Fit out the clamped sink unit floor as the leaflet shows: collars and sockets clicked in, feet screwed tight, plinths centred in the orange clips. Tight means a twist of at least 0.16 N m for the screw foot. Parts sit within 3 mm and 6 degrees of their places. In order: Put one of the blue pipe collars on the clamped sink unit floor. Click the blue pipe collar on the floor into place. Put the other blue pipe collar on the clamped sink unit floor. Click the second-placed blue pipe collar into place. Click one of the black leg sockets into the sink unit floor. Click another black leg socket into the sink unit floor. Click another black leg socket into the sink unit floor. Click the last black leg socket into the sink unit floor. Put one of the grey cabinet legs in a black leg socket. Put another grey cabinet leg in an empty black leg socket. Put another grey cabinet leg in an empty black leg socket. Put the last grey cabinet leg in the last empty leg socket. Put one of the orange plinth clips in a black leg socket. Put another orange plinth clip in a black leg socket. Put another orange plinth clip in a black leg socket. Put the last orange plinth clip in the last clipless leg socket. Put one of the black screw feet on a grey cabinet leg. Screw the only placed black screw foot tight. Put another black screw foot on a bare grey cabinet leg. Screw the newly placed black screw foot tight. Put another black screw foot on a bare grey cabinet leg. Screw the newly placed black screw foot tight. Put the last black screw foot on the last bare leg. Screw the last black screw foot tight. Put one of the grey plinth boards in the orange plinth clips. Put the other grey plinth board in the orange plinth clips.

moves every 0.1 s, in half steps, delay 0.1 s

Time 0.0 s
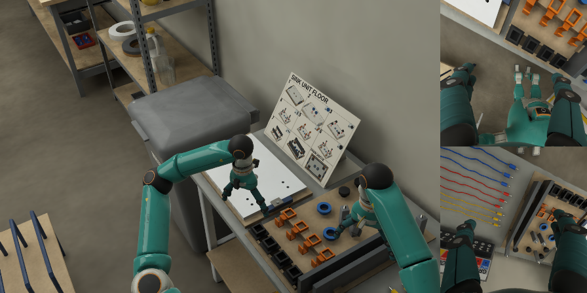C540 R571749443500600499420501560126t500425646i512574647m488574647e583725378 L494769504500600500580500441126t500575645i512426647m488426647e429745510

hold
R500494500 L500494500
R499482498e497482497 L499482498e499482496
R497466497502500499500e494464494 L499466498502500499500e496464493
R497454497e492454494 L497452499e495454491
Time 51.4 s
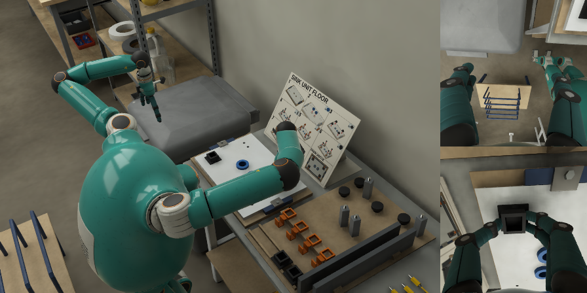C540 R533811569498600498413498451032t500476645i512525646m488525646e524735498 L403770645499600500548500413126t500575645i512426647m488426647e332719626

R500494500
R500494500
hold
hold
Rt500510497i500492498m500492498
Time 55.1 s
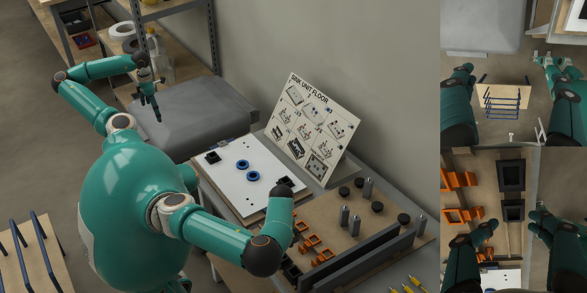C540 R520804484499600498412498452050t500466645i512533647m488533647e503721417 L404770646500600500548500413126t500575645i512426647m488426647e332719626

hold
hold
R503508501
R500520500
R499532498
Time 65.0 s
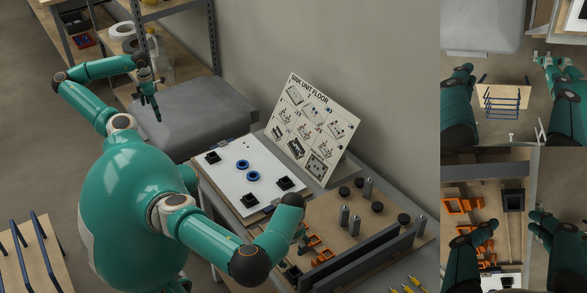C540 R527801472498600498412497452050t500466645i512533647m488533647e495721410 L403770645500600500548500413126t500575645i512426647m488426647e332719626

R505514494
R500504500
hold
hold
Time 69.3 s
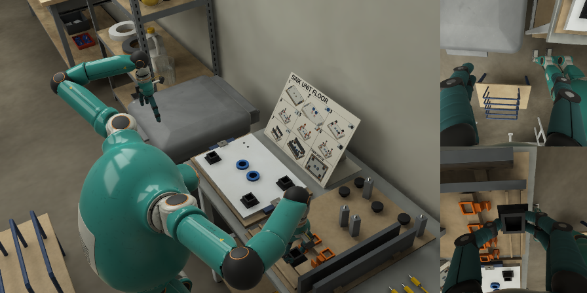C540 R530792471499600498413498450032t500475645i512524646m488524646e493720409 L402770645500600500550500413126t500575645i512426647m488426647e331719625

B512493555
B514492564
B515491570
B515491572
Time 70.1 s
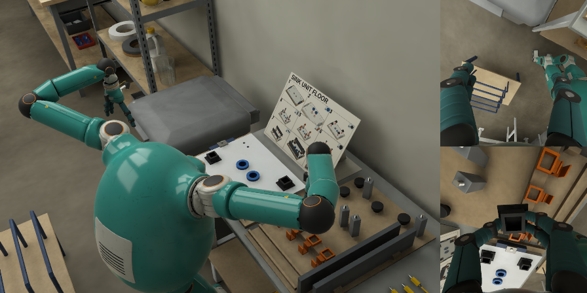C540 R553792518499600498437498422032t500475645i512524646m488524646e540720447 L370770635500600500578500437126t500575645i512426647m488426647e311719590

B506495533
B503497517
hold
hold
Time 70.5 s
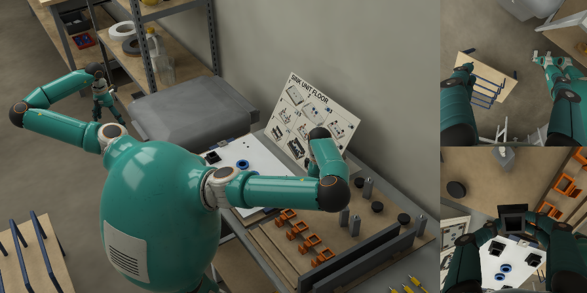C540 R556792533500600498445498416032t500475645i512524646m488524646e551720461 L362770630500600500584500446126t500575645i512426647m488426647e308719579

hold
hold
hold
R495502510500502500500
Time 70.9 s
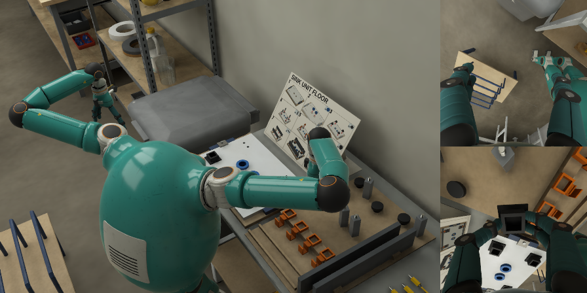C540 R555792533500600498445498416032t500475645i512524646m488524646e551720461 L362770630500600500584500446126t500575645i512426647m488426647e308719579

R485502526500504500500
R474504546500506500500
R463506564500508500500
R453508584500512500500
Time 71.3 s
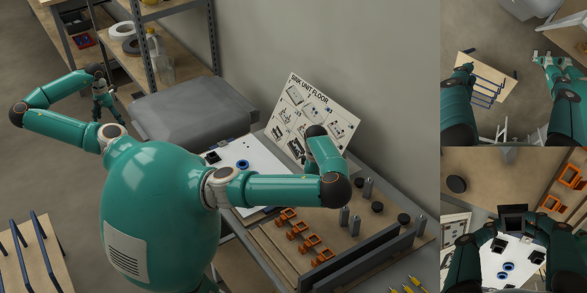C540 R552792538500600498443498418032t500475645i512524646m488524646e553720466 L362770630500600500584500446126t500575645i512426647m488426647e308719579

R444508597501514502500
R440510604501514502500
R439510607502514499500e516508625
R439510607502514499500
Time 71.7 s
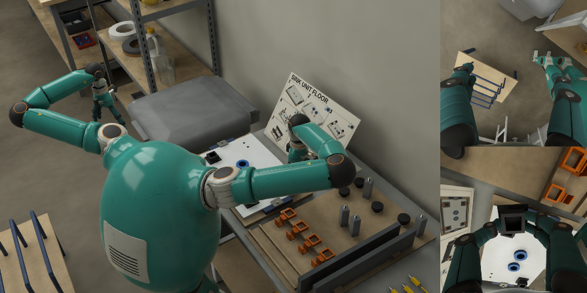C540 R539795561499600497434498425032t500475645i512524646m488524646e561724495 L362770630499600500584500446126t500575645i512426647m488426647e308719579

R438510605500516500500
R438512605501516502500
R441510606503514501500
R440510604502514499500e464508614
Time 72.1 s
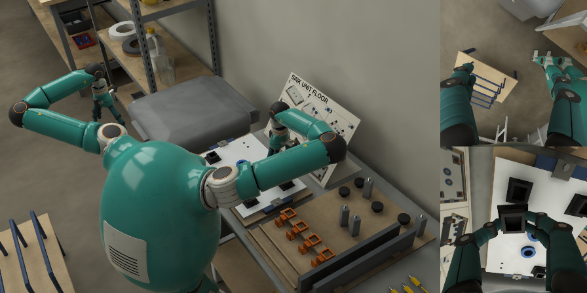C540 R526797584499600498426498433032t500475645i512524646m488524646e558727522 L362770630499600500584500446126t500575645i512426647m488426647e308719579

R440510604502514499500
R439510607502516499500
R440510604503516501500
R440510604503514501500
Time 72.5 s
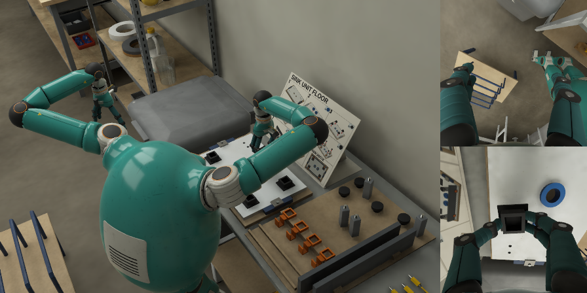C540 R512800607499600498419498442032t500475645i512524646m488524646e546730546 L362770630499600500584500446126t500575645i512426647m488426647e308719579

R444510601502514499500
R448510589502512499500
R457510572502510499500
R476514545502506499500
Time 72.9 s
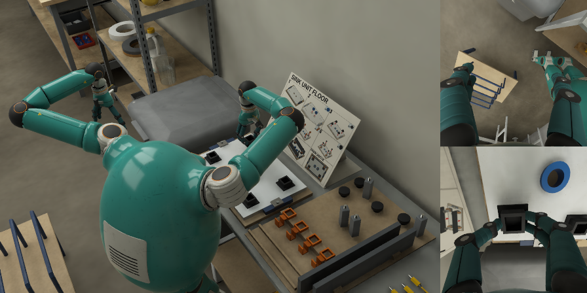C540 R500802628498600498414498450032t500475645i512524646m488524646e530734563 L362770630499600500584500446126t500575645i512426647m488426647e308719579

R490518522
R498516507
R501510502
hold
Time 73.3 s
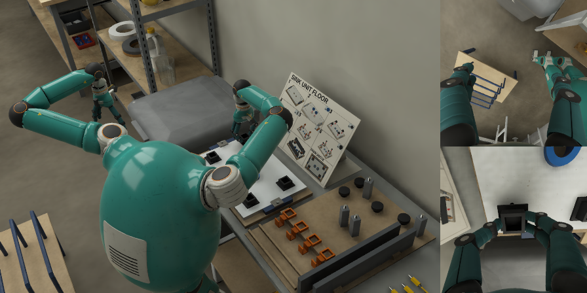C540 R498805632499600499413498451032t500475645i512524646m488524646e527736565 L362770630499600500584500446126t500575645i512426647m488426647e308719579

R502502499
hold
hold
R500500500
hold
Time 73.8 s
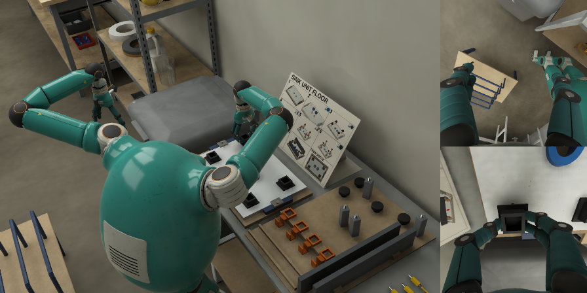C540 R498806632499600499413498451032t500475645i512524646m488524646e528736565 L362770630500600500584500446126t500575645i512426647m488426647e308719579

hold
R502506499
R501510497499502498500
R501510497
R500508500
R500510500
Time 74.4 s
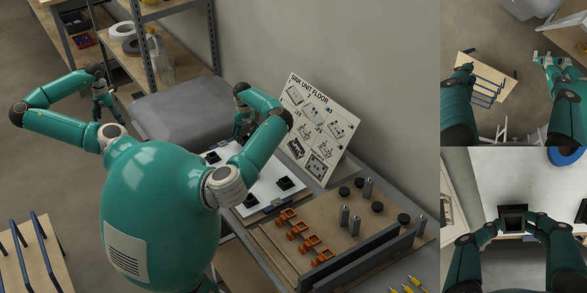C540 R498807632499600499412499452032t500475645i512524646m488524646e528737565 L362770630500600500584500446126t500575645i512426647m488426647e308719579

R500512500
R500508500
hold
hold
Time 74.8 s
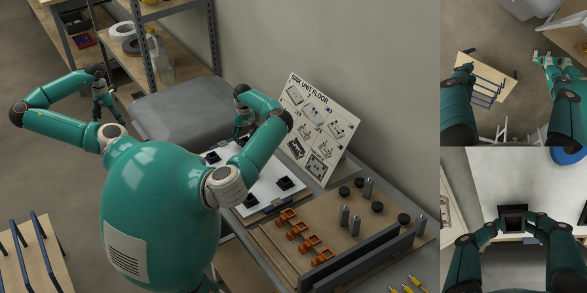C540 R498809632499600499412499452032t500475645i512524646m488524646e527738565 L362770630500600500584500446126t500575645i512426647m488426647e308719579

R500506500
R500512500
R500514500
R500512500
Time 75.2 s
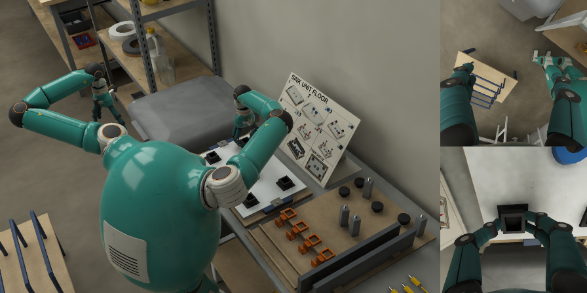C540 R498811632499600499412499452032t500475645i512524646m488524646e527739565 L362770630500600500584500446126t500575645i512426647m488426647e308719579

R500514500
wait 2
R502506499
R502502499
R500498500
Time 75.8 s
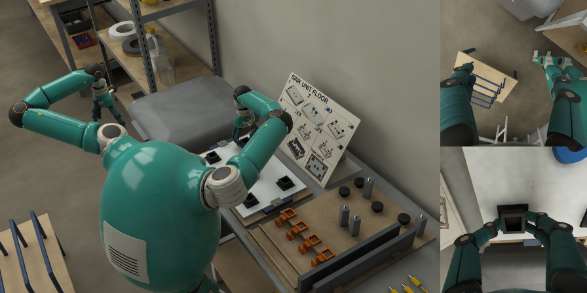C540 R498811632499600499412499452032t500475645i512524646m488524646e527739565 L362770630499600500584500446126t500575645i512426647m488426647e308719579

R500494500
hold
R500494500
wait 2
Rt500510497i500492498m500492498
Rt500499500i500499500m500499500
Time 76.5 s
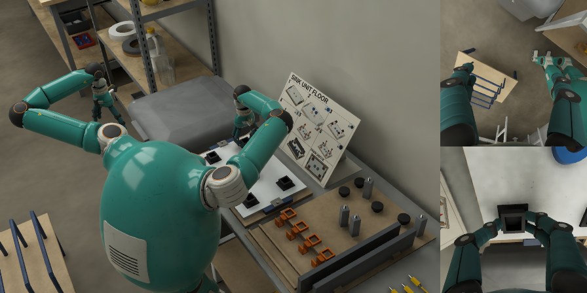C540 R498811632499600499412499452032t500475645i512524646m488524646e527739565 L362770630500600500584500446126t500575645i512426647m488426647e308719579

Rt500499500i500501500m500501500
Rt500498500i500503500m500503500
Rt500497500i500504500m500503500
Rt500495500i500505500m500506500
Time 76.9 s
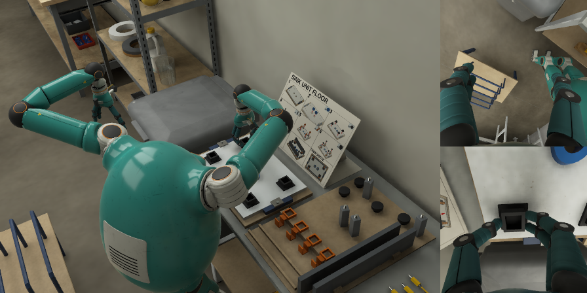C540 R498810632500600499412499452038t500472645i512527647m488527647e527738565 L362770630500600500584500446126t500575645i512426647m488426647e308719579

hold
Rt500497500
hold
Ri500501500
hold
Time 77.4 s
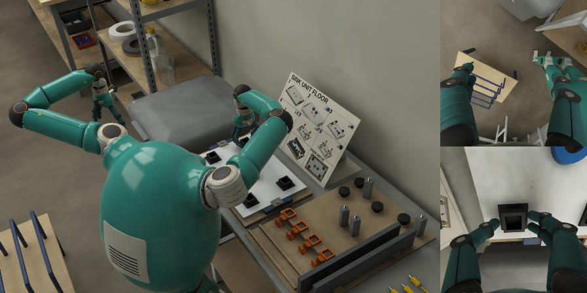C540 R498810632499600499412499452047t500467645i512532647m488532647e527738565 L362770630500600500584500446126t500575645i512426647m488426647e308719579

hold
R500488500
R503474497
R516462478500498500500
R534460456498494501500t500502500i500497500m500497500
R553470429498492501500t500504499i500496499m500496499
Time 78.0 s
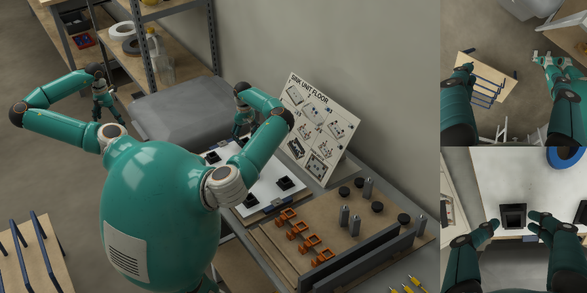C540 R501804629500600499413499451047t500467645i512532647m488532647e533734561 L362770630500600500584500446126t500575645i512426647m488426647e308719579

R568486408500490500500t500502500i500498500m500497500
R575492399500488500500t500505499i500496499m500495499
R577490397498488501500t500499501i500501501m500499500e572478400
R577490397498490501500t500499501i500500501m500501500e560478396
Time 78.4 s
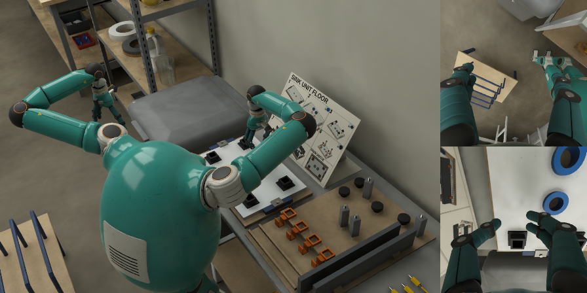C540 R513801612500600499416499445040t500471645i512529646m488528647e546731546 L362770630500600500584500446126t500575645i512426647m488426647e308719579

R575492397498490501500
R575488399498488501500m500501500
R575494397498488501500
R577492398498490501500
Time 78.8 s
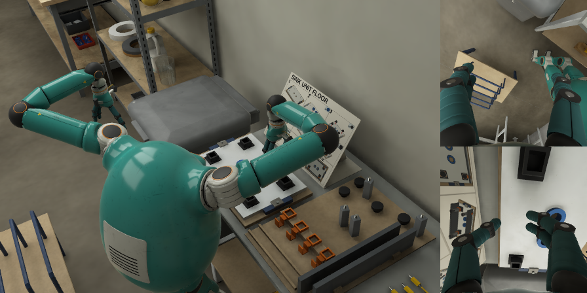C540 R532798587499600499422499437042t500470646i512529647m488529646e560727516 L362770630500600500584500446126t500575645i512426647m488426647e308719579

R578490400498490501500
R584490405497488499500
R590490413497488499500
R601490427498488501500
